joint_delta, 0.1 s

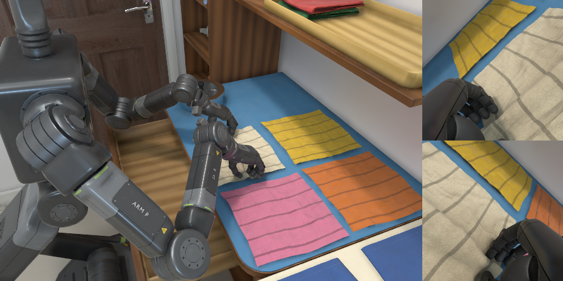R joints 39 31 -50 116 17 -84 50, 473 -105 773, 3 0 -100, 99 11 3, 20, tips 16 36 120, 21 67 124, 4 73 124, -12 73 122, -28 75 110. L joints 26 16 -31 114 9 -87 27, 482 103 774, 4 0 -100, -99 16 -4, 37, tips 15 -25 123, 21 -77 126, 4 -78 125, -13 -78 121, -27 -81 109. Torso joints 237. Base. Camera 150 -773 1470, 25 75 -61, 94 -34 -3

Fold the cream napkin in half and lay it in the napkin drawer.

R496501499507498495503516t499481504i500509501m500504501r500505500l500504500 L492503499508498499502515t499514502i500498500m500499500r500500500l500499500 B500500500
